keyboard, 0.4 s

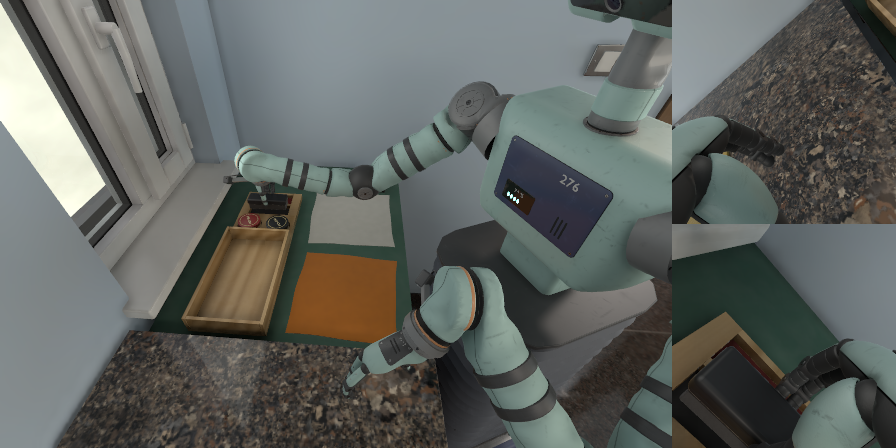R -214 597 796, 0 100 -1, 8 1 100, 35, tips 12 15 104, 17 62 105, 4 63 105. L 63 508 216, 0 100 0, 95 0 32, 81, tips 13 10 103, 18 -89 104, 3 -90 105. Base. Camera 663, 0 66 75, 100 0 0

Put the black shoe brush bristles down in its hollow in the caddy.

R> a1 f19 s1 e1 x15
